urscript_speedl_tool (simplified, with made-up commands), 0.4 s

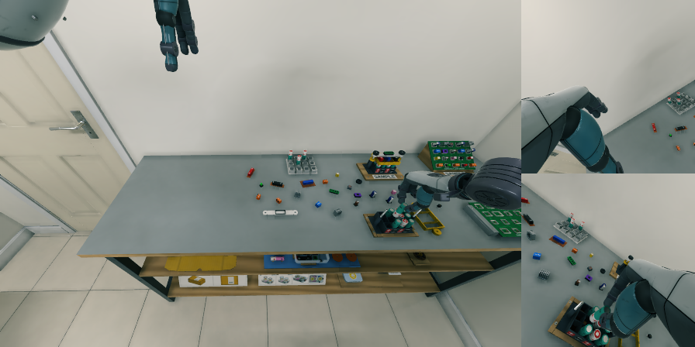R 485 505 376, 6 100 0, -2 0 100, 4, tips 22 40 152, 25 73 154, 9 55 79. L -168 93 465, 0 100 0, 2 0 -100, 119, tips 21 14 152, 30 -130 154, 6 -130 154. Base. Camera 645, 0 70 72, 100 0 0

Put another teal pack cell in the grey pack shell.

right: speedl(in_tool([0.005, -0.001, 0.094, 0.00, 0.00, 0.00]), a=5)
right: rq_move(255)
right: set_thumb([-0.002, -0.016, 0.005])
right: set_index([-0.004, 0.018, 0.007])
right: set_middle([0.000, 0.000, 0.000])
left: speedl(in_tool([0.000, 0.000, 0.000, 0.00, 0.00, 0.00]), a=5)
left: rq_move(0)
left: set_thumb([0.000, 0.000, 0.000])
left: set_index([0.000, 0.000, 0.000])
left: set_middle([0.000, 0.000, 0.000])
set_base([0.000, 0.000, 0.000])
